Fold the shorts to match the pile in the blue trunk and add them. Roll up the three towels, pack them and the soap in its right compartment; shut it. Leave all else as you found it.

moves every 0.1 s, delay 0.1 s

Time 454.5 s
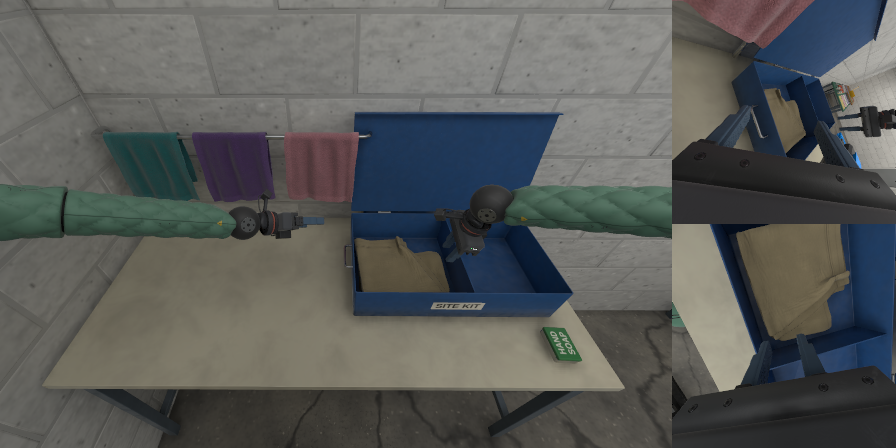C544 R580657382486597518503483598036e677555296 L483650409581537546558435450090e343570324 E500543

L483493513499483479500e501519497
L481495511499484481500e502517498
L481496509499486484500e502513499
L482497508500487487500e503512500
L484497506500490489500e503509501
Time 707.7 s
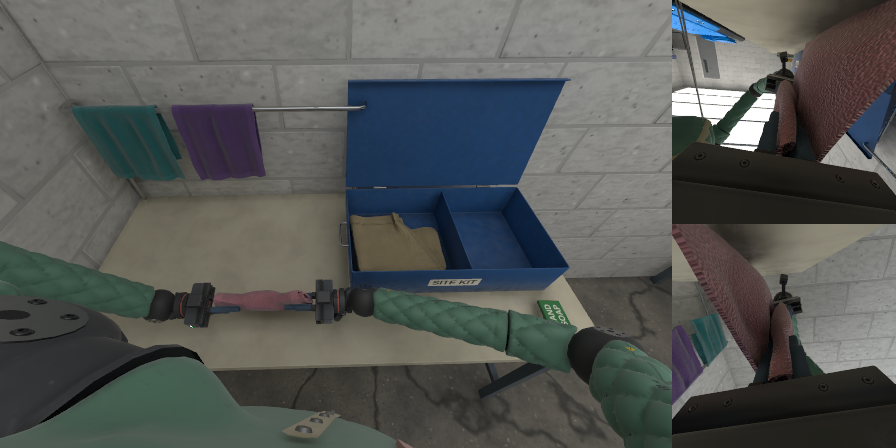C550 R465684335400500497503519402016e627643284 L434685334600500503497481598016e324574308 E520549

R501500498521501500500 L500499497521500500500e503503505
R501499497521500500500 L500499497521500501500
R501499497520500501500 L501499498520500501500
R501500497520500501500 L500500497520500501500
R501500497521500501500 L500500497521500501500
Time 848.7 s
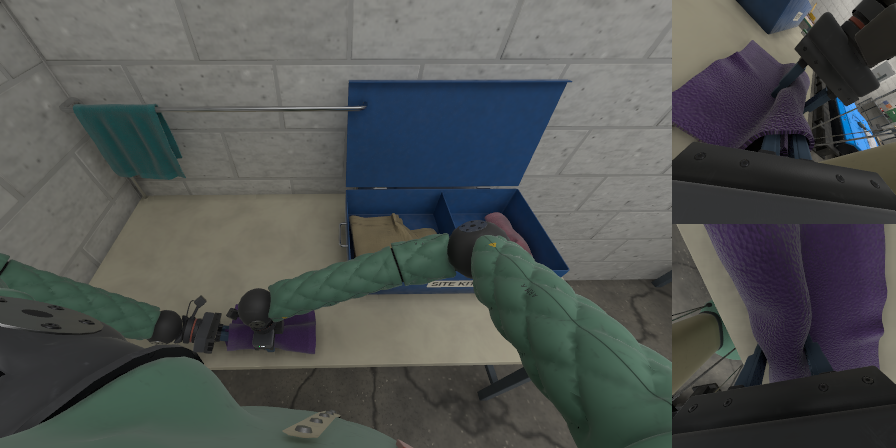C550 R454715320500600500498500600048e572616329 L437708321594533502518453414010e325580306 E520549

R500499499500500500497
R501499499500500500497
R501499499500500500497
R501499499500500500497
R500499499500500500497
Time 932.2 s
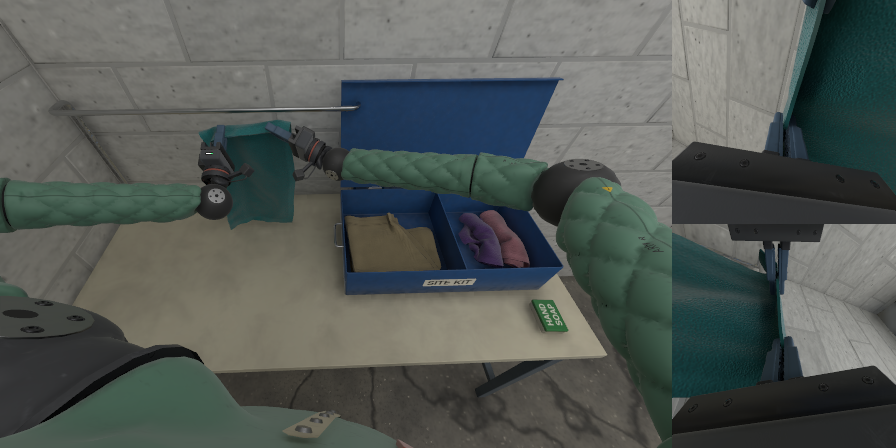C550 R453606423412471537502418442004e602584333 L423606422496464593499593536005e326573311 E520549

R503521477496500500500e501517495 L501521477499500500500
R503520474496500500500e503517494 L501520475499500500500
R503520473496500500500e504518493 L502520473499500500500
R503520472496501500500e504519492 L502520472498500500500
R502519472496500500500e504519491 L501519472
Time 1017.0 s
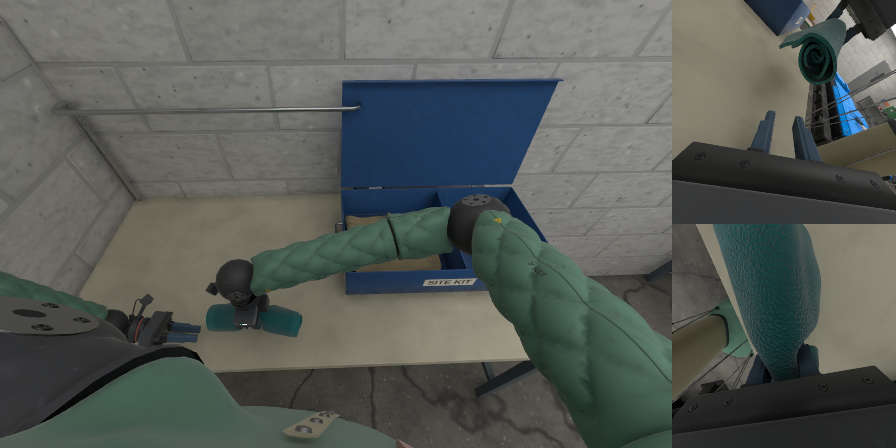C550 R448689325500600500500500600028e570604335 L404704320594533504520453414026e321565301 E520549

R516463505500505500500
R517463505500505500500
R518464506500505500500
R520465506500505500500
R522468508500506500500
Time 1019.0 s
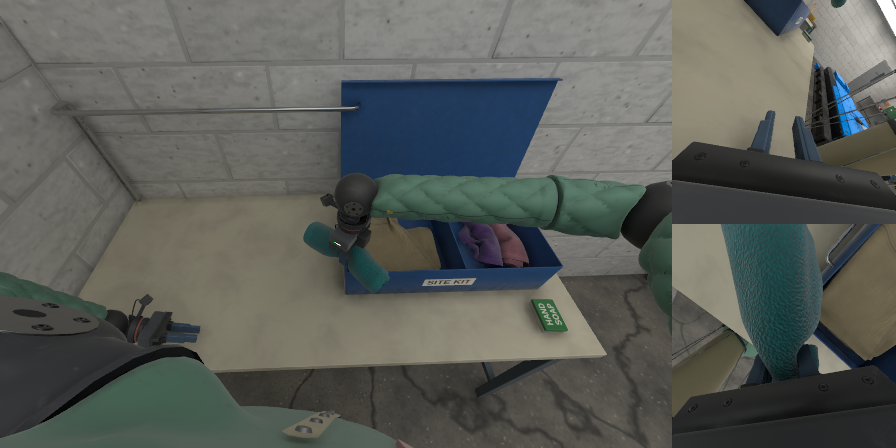C550 R509654353494600499557504582028e631583320 L403704320594533504520453414026e320565301 E520549

R540495517500511501500
R539496516500510501500
R540496517499510501500e521495484
R539496517499511501500e519494485
R539496518499511501500
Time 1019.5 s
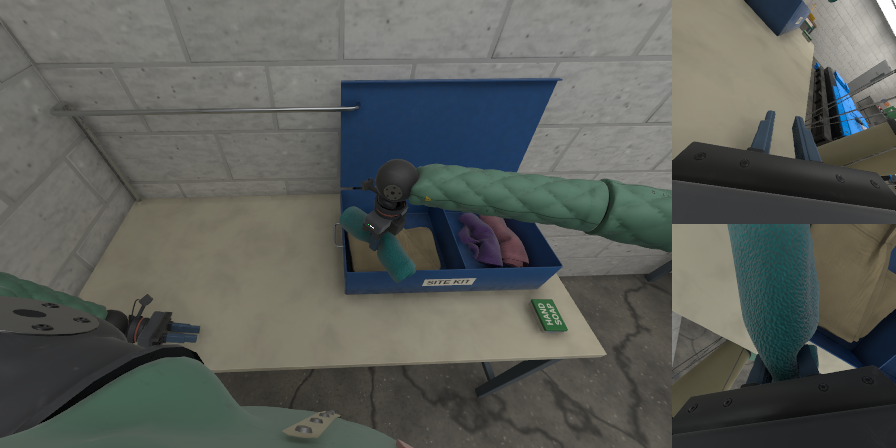C550 R529653362492600499572506570028e646581310 L403705320594533504520453414026e320565301 E520549

R539497519499511501500
R540498520499510502500
R540499521499511502500
R540500522499511503500
R539500523499510503500
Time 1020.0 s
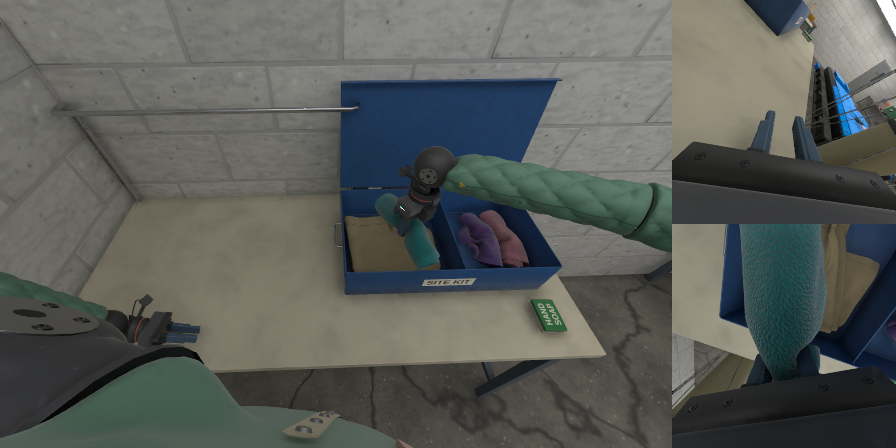C550 R549652373489599498584510554027e656580300 L402705320594533504520453414026e320565301 E520549

R539501523499510502500
R540501524498511502500
R539501525498511503500
R539502524499510503500e503502496
R540502524499510503500e502500498
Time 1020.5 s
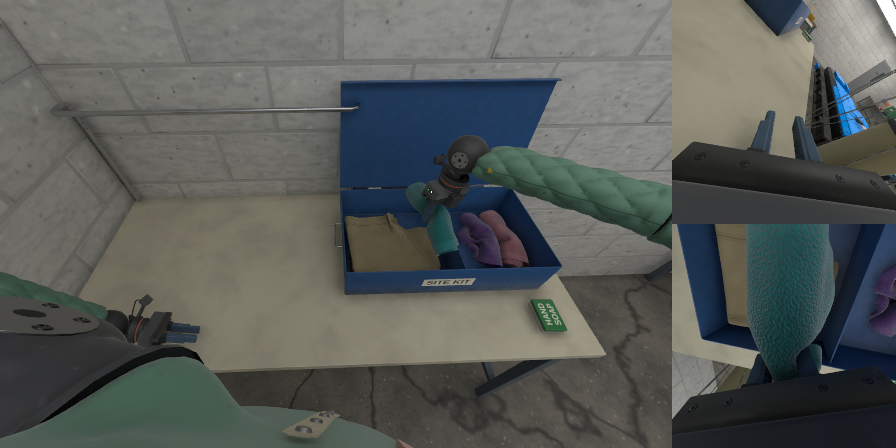C550 R569654386484599498591516537027e661581294 L402705320594533504520453414026e319565301 E520549

R540501524498510503500
R539501525498511503500
R539502525499511502500
R537504523499510502500
R537506522499509503500
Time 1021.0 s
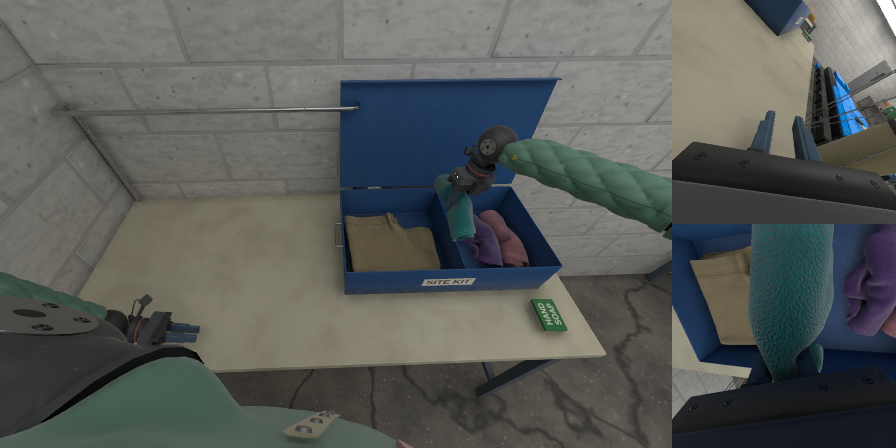C550 R589655400479598498596521519027e663581291 L402704320594533504520453414026e319565301 E520549

R533510519499508503500
R531514518499507503500
R525521515499506503500
R522527513499504503500
R517534510500503503500
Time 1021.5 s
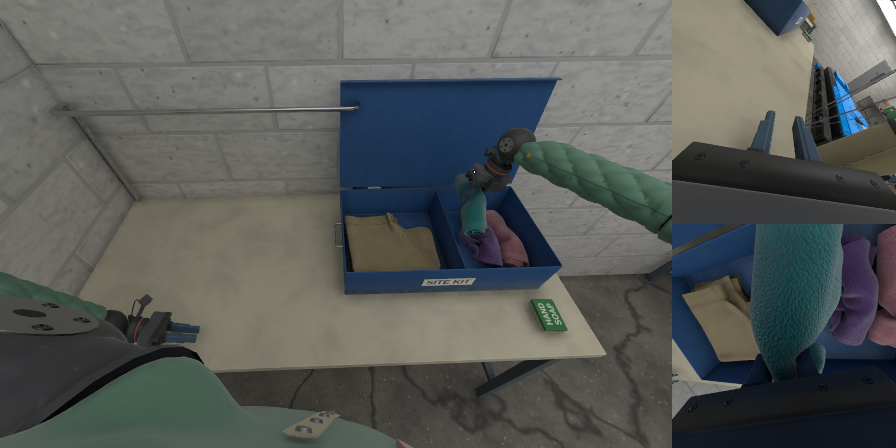C550 R605664410473596498596527506027e661585292 L402704320594533504520453414026e319565301 E520549

R514533508500502503500
R509523503500501502500
R504507501
hold
hold
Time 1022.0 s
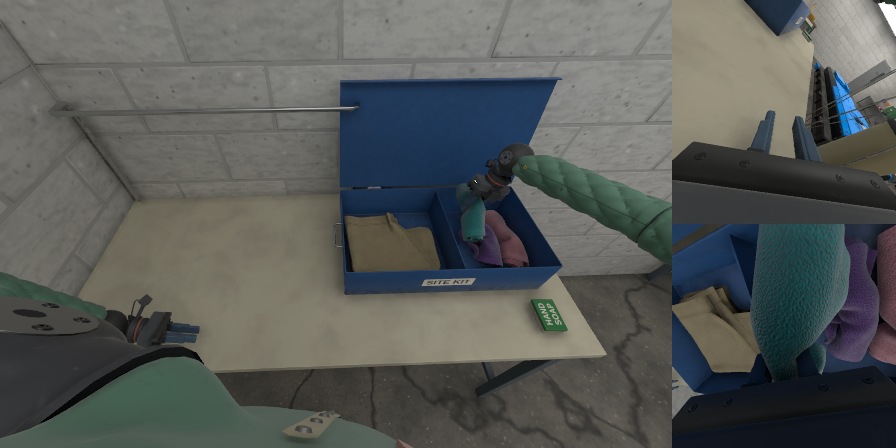C550 R610675413469595498595531504027e657592293 L402704320594533504520453414026e319565300 E520549

R500498498
hold
hold
hold
hold
hold
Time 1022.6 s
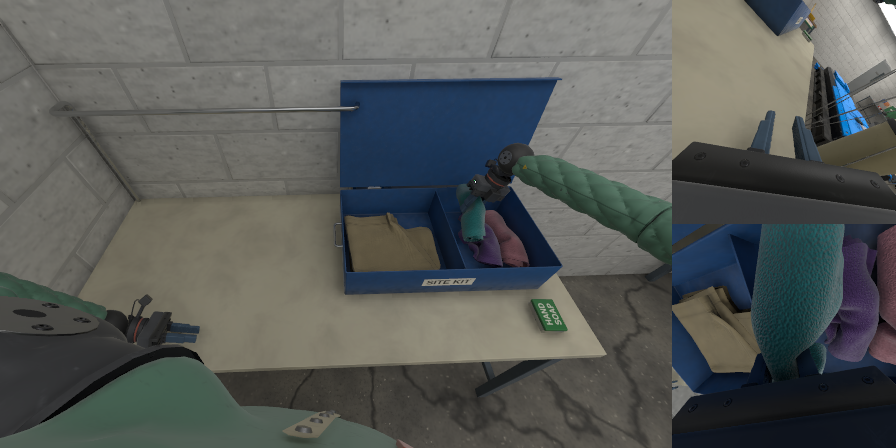C550 R610675413469595499595531504027e657592294 L402704320594533504520453414026e319565301 E520549

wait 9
R499509498500500502500
R498519498
R497526498500500503500
R498524499
R498525498500501502500
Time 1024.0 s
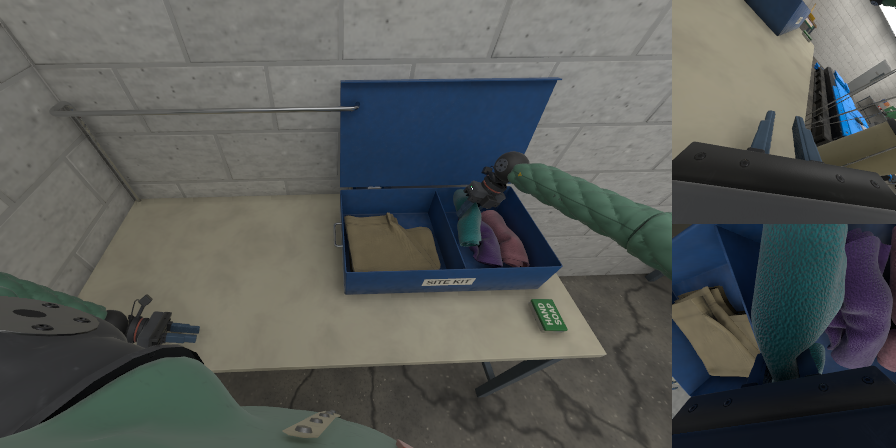C550 R609683413466594498594534504027e655596294 L402704320594533504520453414026e319565301 E520549

R497522499500500502500
R498520499501500502500
R498519498501500502500
R500517498
R499517499500500501500
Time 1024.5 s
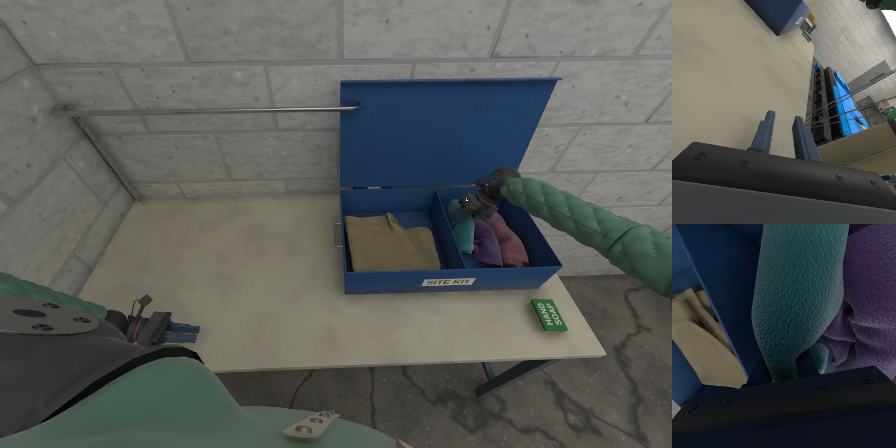C550 R607695413464593499593537504027e651603294 L402704320594533504520453414026e319565301 E520549

R499516499
R500516499
R501515499
R502514498
R502514498
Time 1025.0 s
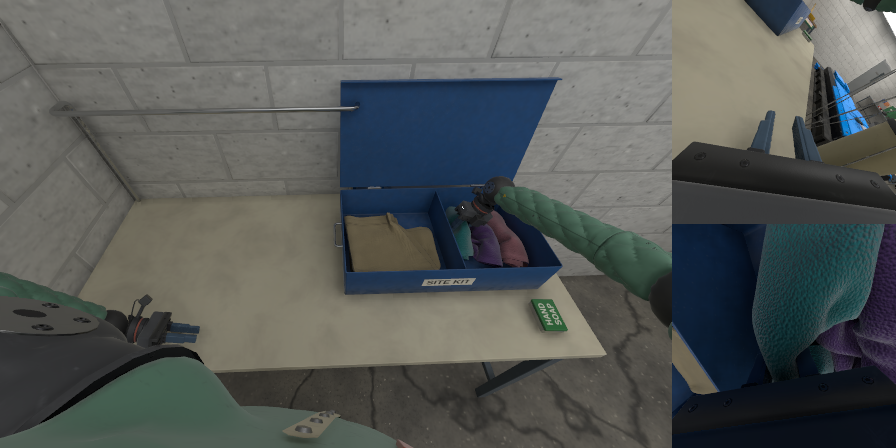C550 R607704413463593498593537504027e647608296 L402704320594533504520453414026e319565300 E520549

R503514499
R502514499500500501500
R503513499
R502507499
hold
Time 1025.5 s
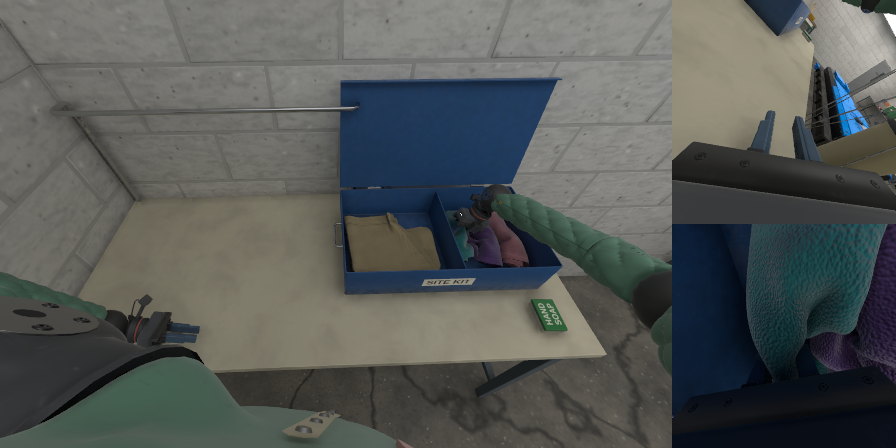C550 R608712413462593498593538504027e643612297 L402704320594533504520453414026e319565301 E520549

R500498498
hold
R500499498500500500507
R501498499
R501497499500500500515
hold
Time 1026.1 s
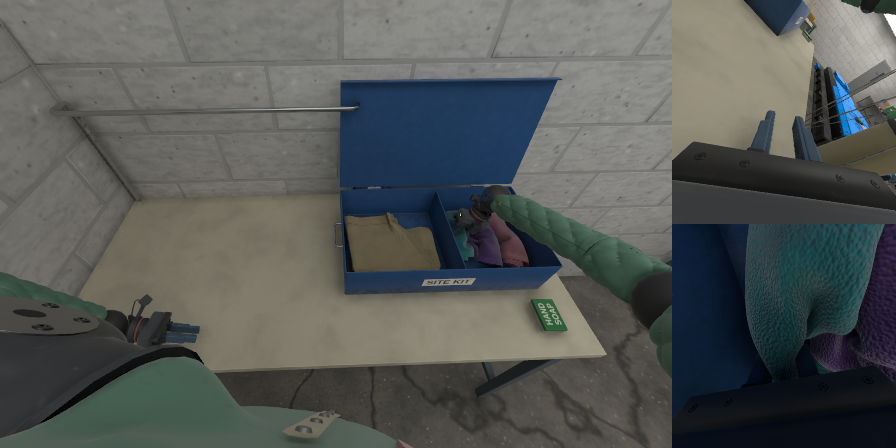C550 R608712413463593498593537504027e643612297 L402704320594533504520453414026e319565301 E520549

R501497498501500500523
hold
R502495499
R504489499
R508482499
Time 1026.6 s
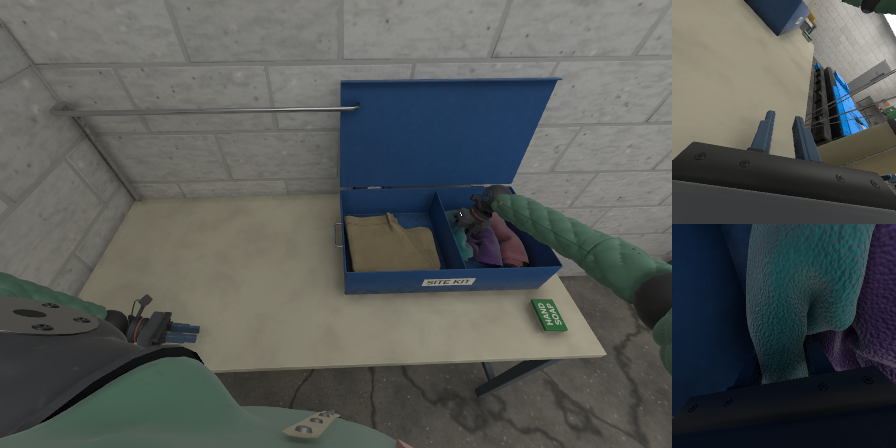C550 R609711413463593499593537504050e644612296 L402704320594533504520453414026e319565301 E520549

R509479499
R508478499
R508478499
R508479499
R508480499
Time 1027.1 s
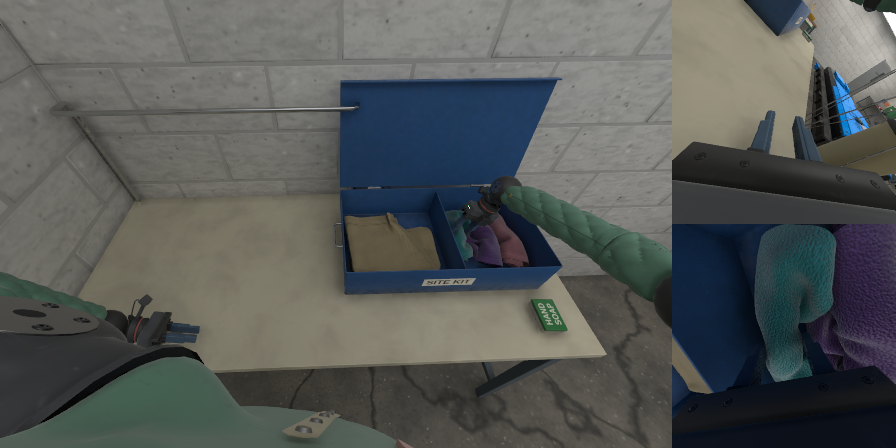C550 R613702413463593499593537504050e649607295 L402704320594533504520453414026e319565301 E520549

R509478499500500500504
R509473496500500496500e507481502
R510468492500500491507e511476502
R511464491500500489500e512473500
R511465490500500489503
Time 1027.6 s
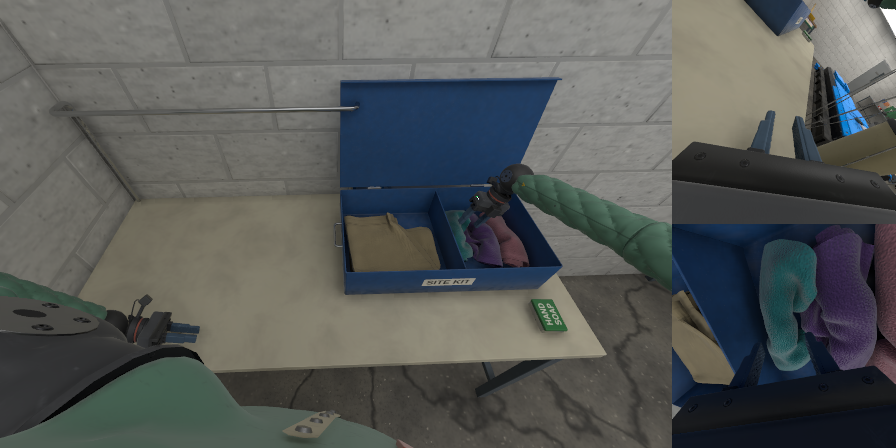C550 R617690412468595499595532504057e655598292 L402704320594533504520453414026e319565300 E520549

R511464491500500489500
R510467492500500489500
R507479494
R503491497
R501499499500500500500
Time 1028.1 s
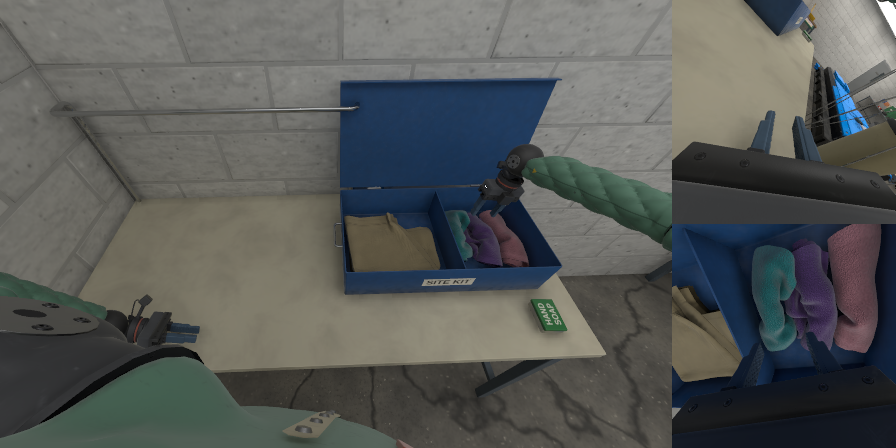C550 R622674409486599499599514504060e662586290 L402705320594533504520453414026e319565301 E520549

R500499499
R501499498500501500505
R501501499499508500500
R501503500498515500510
R501505501497518500500
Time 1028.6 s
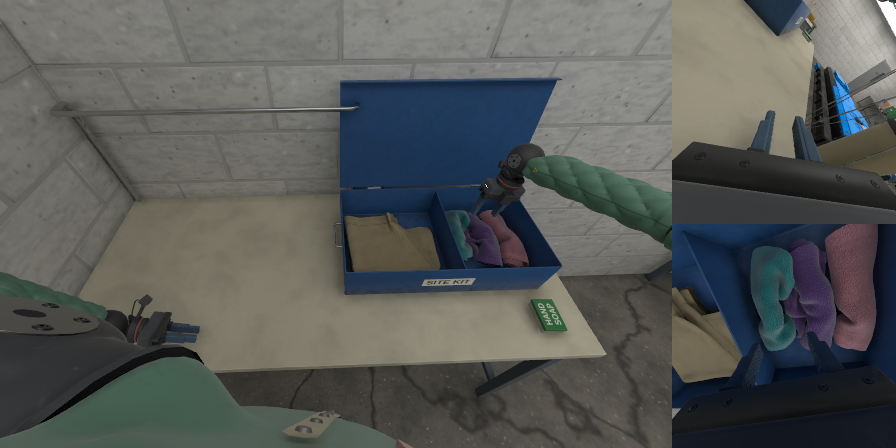C550 R622674409486599499599514500065e662586290 L402705320594533504520453414026e319565301 E520549

R502505501497519500505
R501506501497520501500
R501505501497519501505
R501505501497519500500
R501505501497519500505
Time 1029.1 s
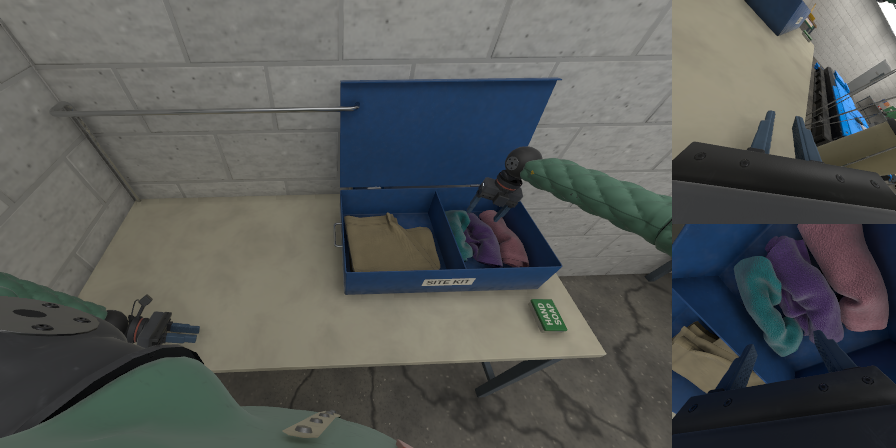C550 R622678410485599499593514466080e660588291 L402705320594533504520453414026e319565301 E520549

R501506501497519500500
R501506501497519500505
R502505501498519500500
R502505501498519500505
R502505501497519501500
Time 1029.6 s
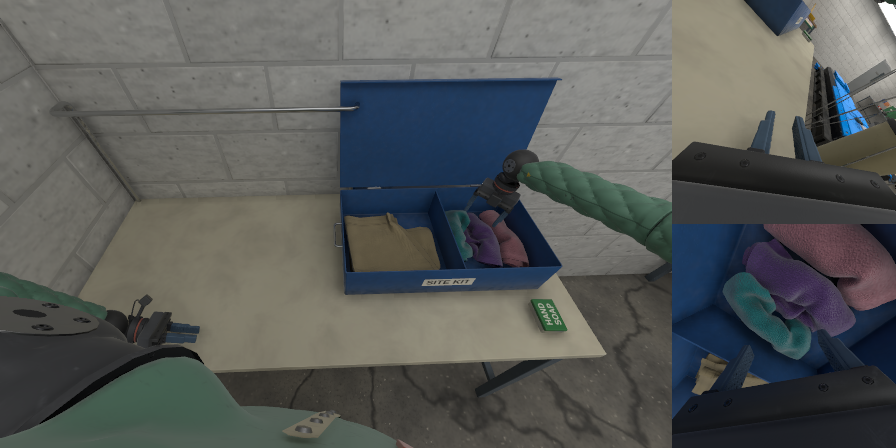C550 R623681411484599499576511436090e659590292 L402705320594533504520453414026e319565301 E520549

R501505501497519501505
R501505501497519500500
R501505501497518500505
R501505501497518500500
R501506501497519500505
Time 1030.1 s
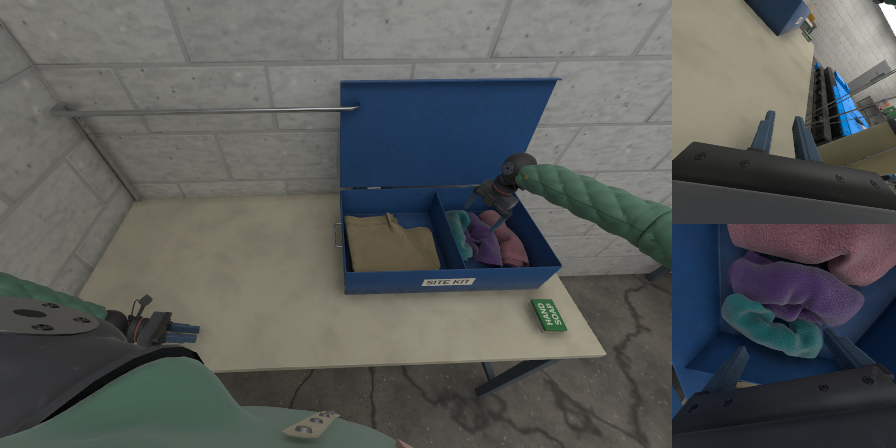C550 R623685412483599499550507414105e657593294 L402705320594533504520453414026e319565301 E520549

R501507501497519500500
R501509500498518500500
R500512500498516500500
R499516500498514500500
R498520500498512500500
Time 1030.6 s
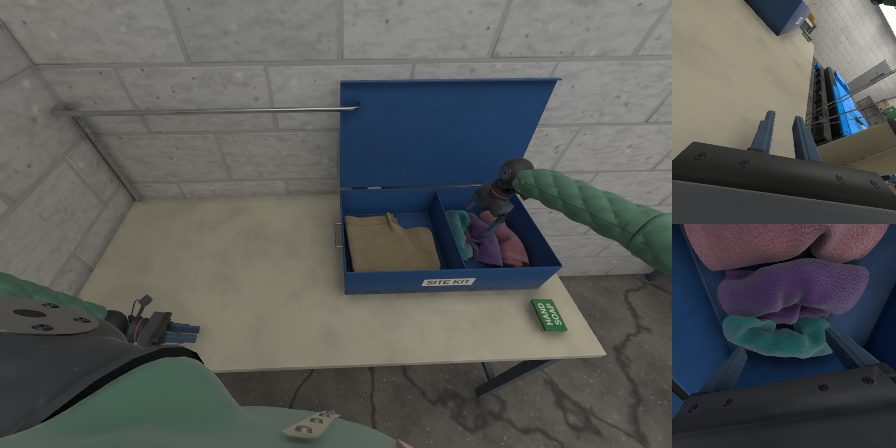C550 R623690413483599499519503402110e655596294 L402705320594533504520453414026e319565301 E520549

R498521500498511500500
R499513499499507500500
hold
hold
hold
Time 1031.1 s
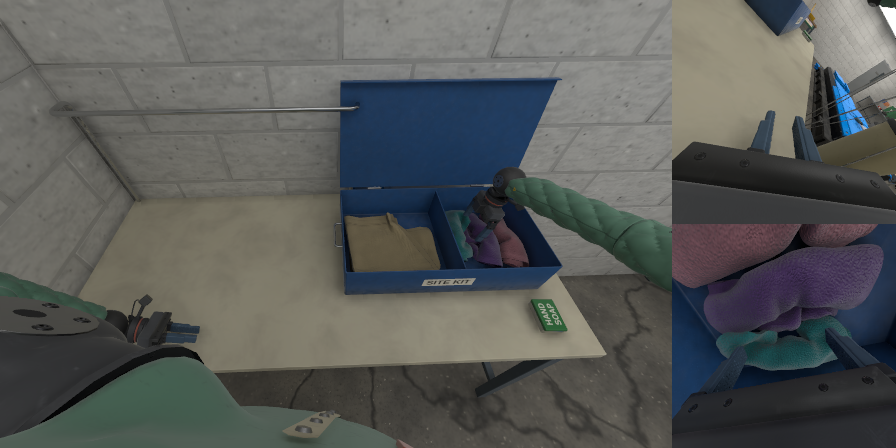C550 R622698414483598499504500400110e652600296 L402705320594533504520453414026e319565300 E520549

hold
R500504499
R499509499
R498513499
R498512499
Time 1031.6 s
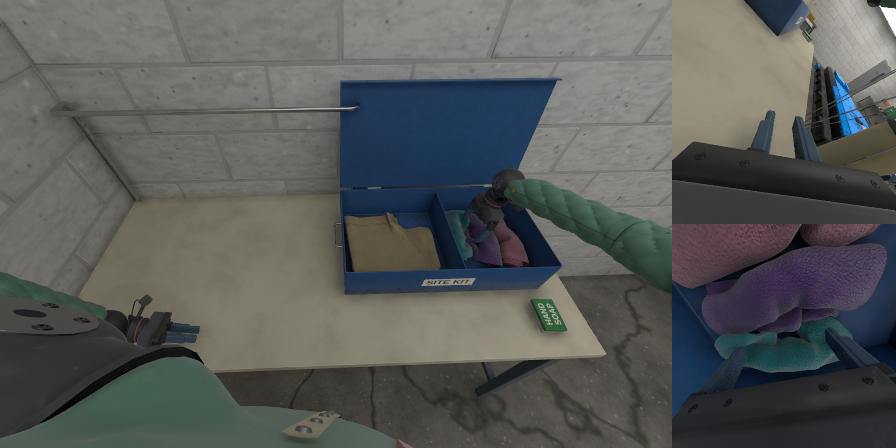C550 R622700414483598499504500400110e651601296 L402705320594533504520453414026e319565301 E520549

R497512498
R498511498
R497510498
R496510498
R496510498
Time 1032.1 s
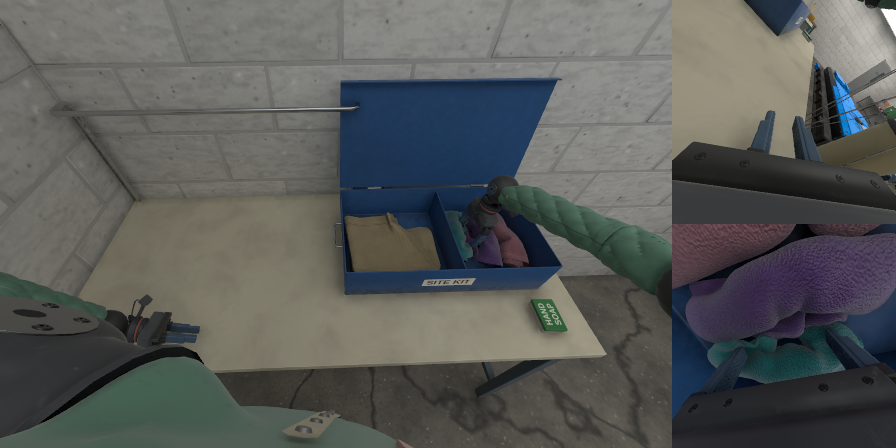C550 R621706414483598499504500400110e648604297 L402705320594533504520453414026e319565301 E520549

R496510498
R495510499
R495510498
R496509497
hold
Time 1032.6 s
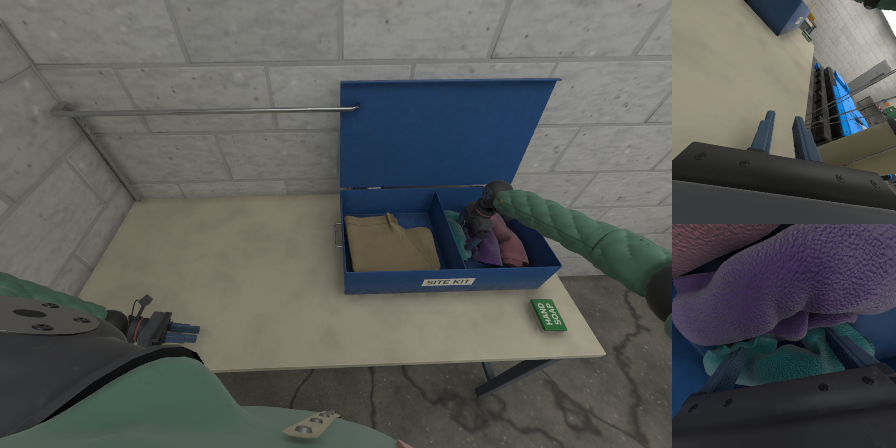C550 R619711415483599501504502400110e646607298 L402705321594533504520453414026e319565301 E520549

hold
hold
hold
hold
R499501496
R501497496
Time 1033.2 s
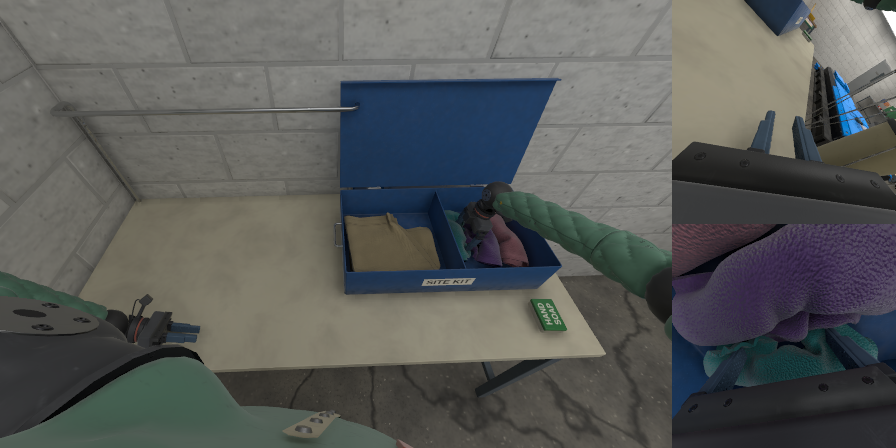C550 R619711415483599503503503400110e646607298 L402705321594533504520453414026e319566301 E520549

R503494497
R504490498e494494509
R504484498
R504479497
R505475497
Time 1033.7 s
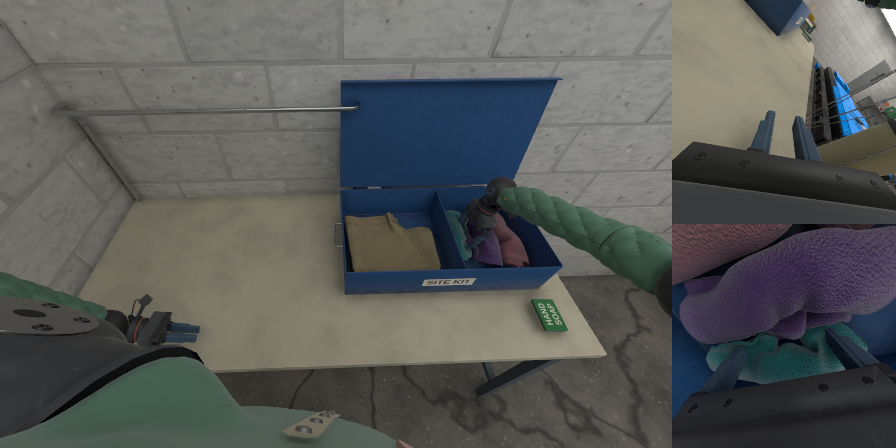C550 R620706414483599500504501400110e648604297 L402704320594533504520453414026e319565300 E520549

R506473498
R505474498
R504475498
R505473497
R507471494
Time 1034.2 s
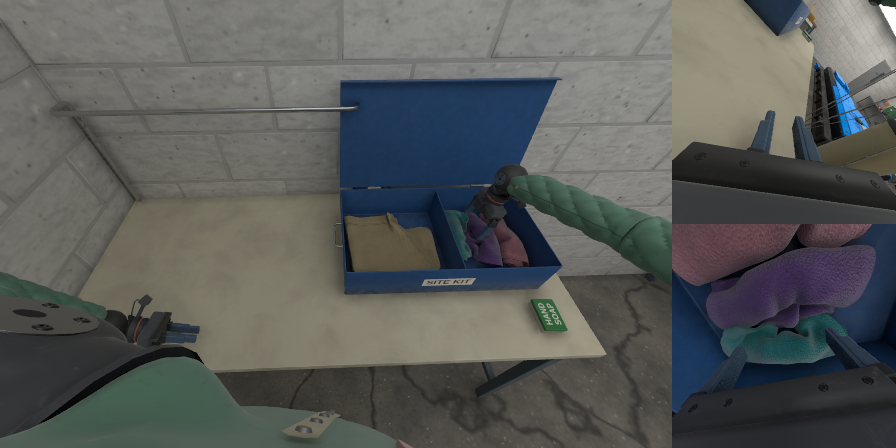C550 R623694414483599500504500400110e653598296 L402704320594533504520453414026e319565301 E520549

R508468490
R510465487
R511462484
R510463482
R507474488
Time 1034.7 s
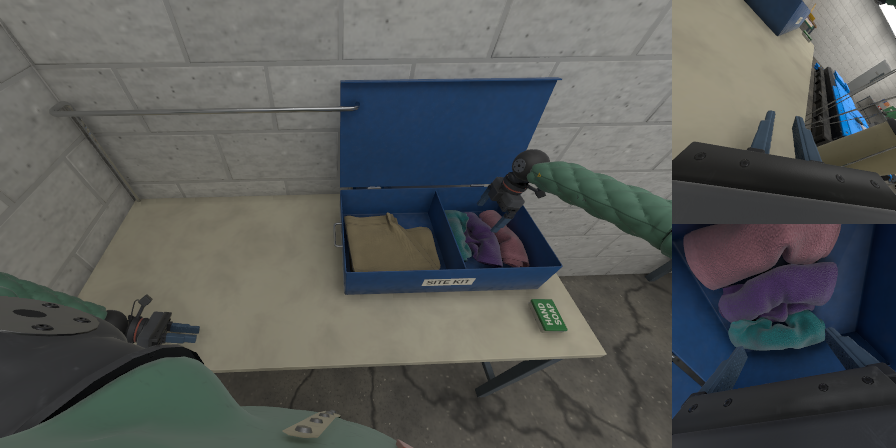C550 R627677408483599500504500400110e662589289 L402704320594533504520453414026e319565301 E520549

hold
hold
hold
hold
hold
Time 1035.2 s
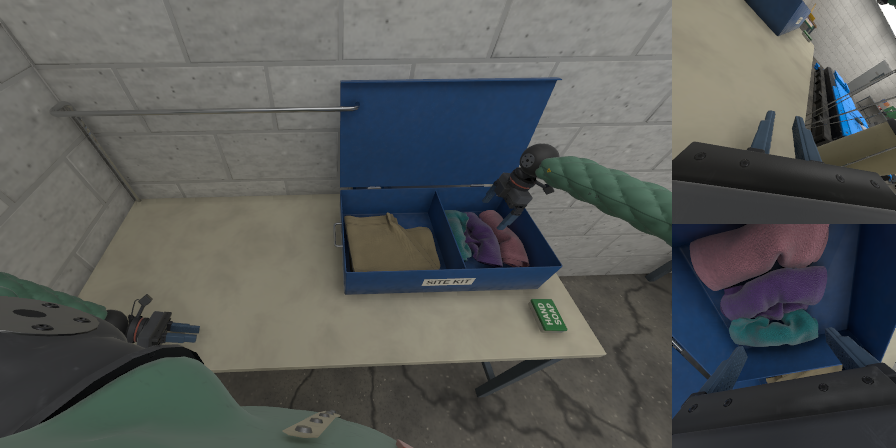C550 R628673406483599499504500400110e665586286 L402705321594533504520453414026e319565301 E520549

R501498497
hold
R501498498
hold
hold
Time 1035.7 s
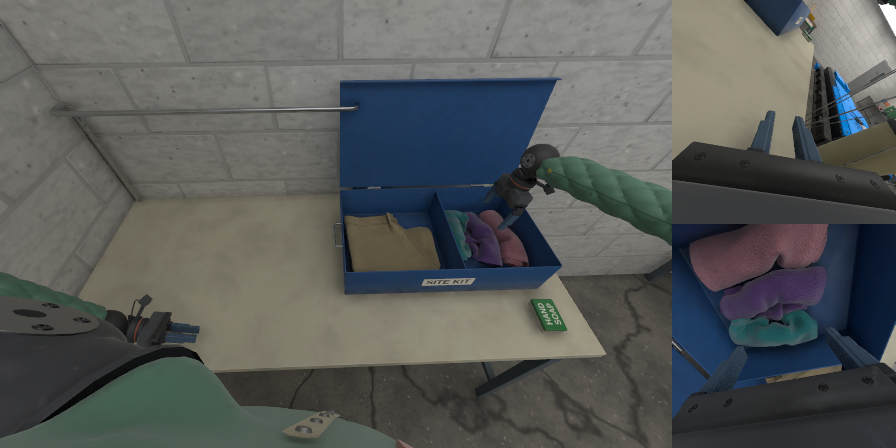C550 R628672406483599499504500400110e665586286 L402704320594533504520453414026e319565301 E520549

R509497482500501500500
R518495465
R524494455500502500500
R522494455
R522495457500502501500
R521496459e517493468
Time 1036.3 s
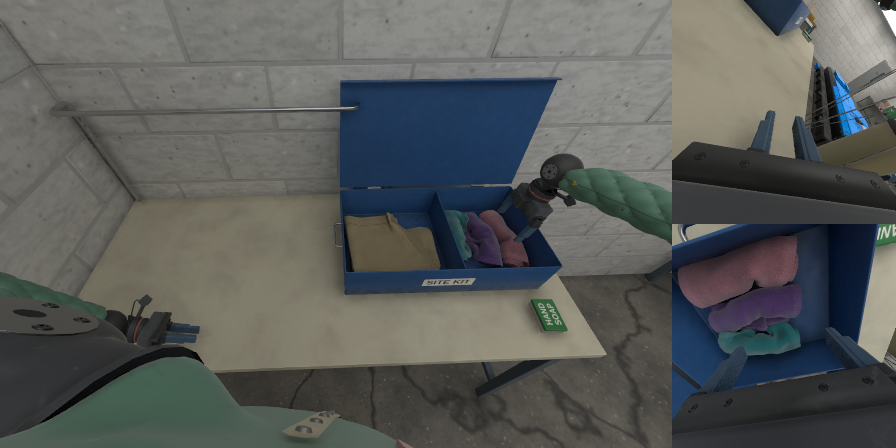C550 R636671391483599500502500400110e675584271 L402704320594533504520453414026e319565301 E520549

R522497459
R522497459500501500500
R523500459
R524501459
R524502460
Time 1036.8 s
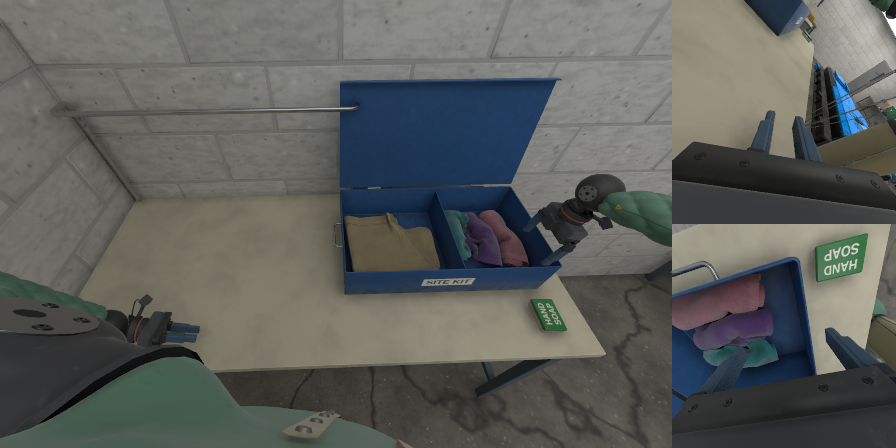C550 R647670370483599501500501400110e684580251 L402705321594533504520453414026e319566301 E520549

R525504460
R523506462
R523507463
R521509467
R517512471
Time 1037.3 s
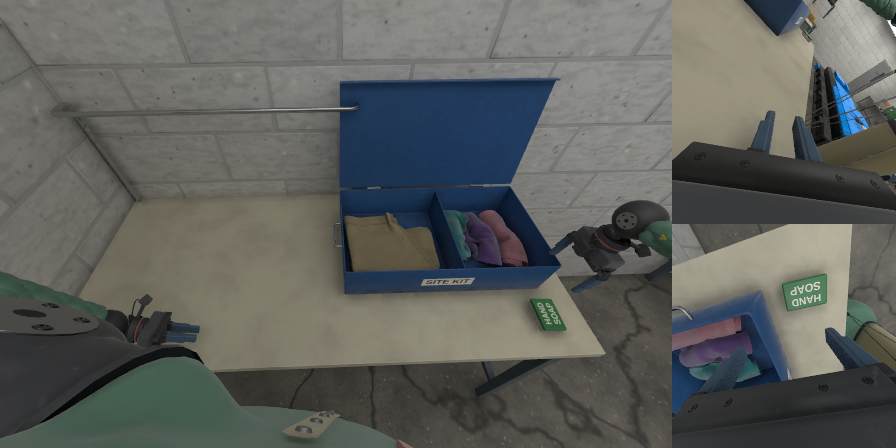C549 R659673351483598501500501400110e689578232 L401705321594533504520453414026e319566302 E520549

R512518476
R508521482e500503496
R504526488
R502528491
R499531492
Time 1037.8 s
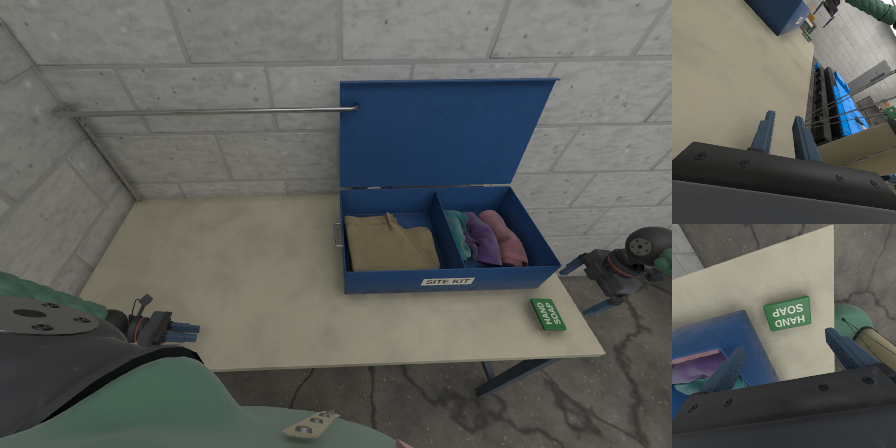C549 R665682341483598500500500400110e690579225 L401705321594533504520453414026e319566302 E520549

R499528494
R499519496
hold
hold
hold
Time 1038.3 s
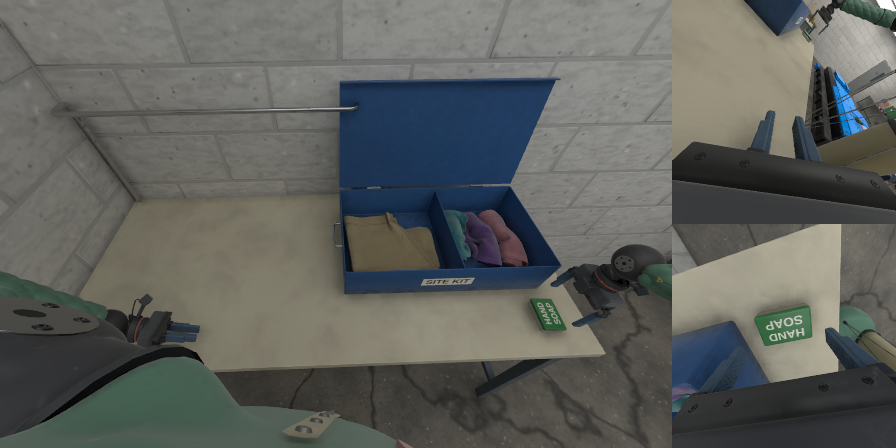C549 R664694339483598500500500400110e689583226 L401705321594533504520453414026e319566302 E520549

hold
hold
R500499500
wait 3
R498511498500501500500
R495523498
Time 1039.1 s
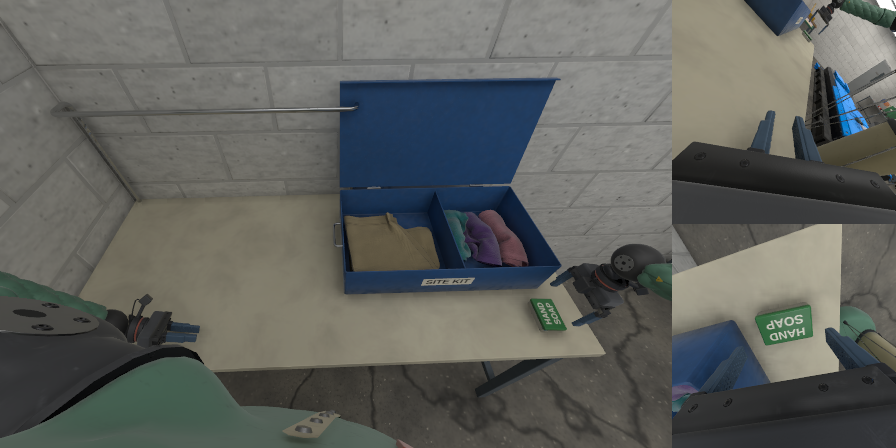C549 R664694339483598500500500400110e689583226 L401705321594533504520453414026e319566302 E520549

R494530498
R495527499
R496523498
R498516498e496508511
R498512499e497505510
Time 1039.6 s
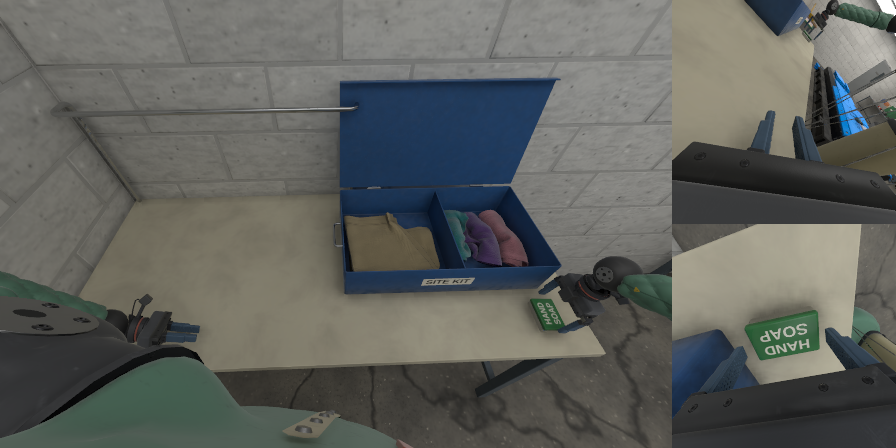C549 R661707339482598500499500400110e687589230 L401705321594533504520453414026e319566302 E520549

R497512499
R498514499
R499512499
R499507499
hold
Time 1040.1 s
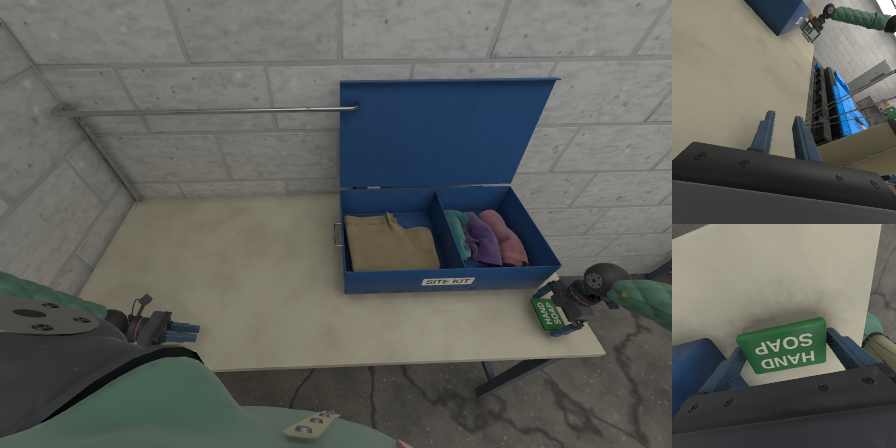C549 R660714339483598500499500400110e686592233 L402704321594533504520453414026e319565302 E520549

R500499499
hold
R501499499500500500496
R501499499
hold
R500499499500500500496
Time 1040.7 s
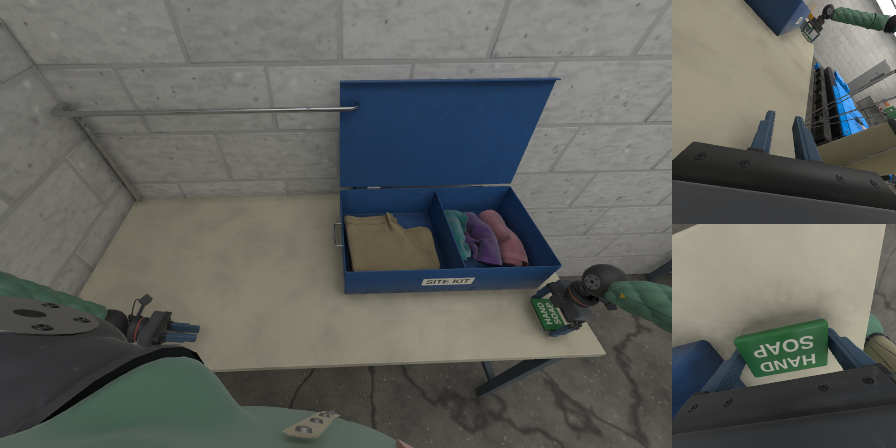C549 R660715339483598500499500400106e686592233 L402704321594533504520453414026e319565302 E520549

hold
R500499499500500500496
hold
R500499499500500500496
hold
hold
hold
R501499498
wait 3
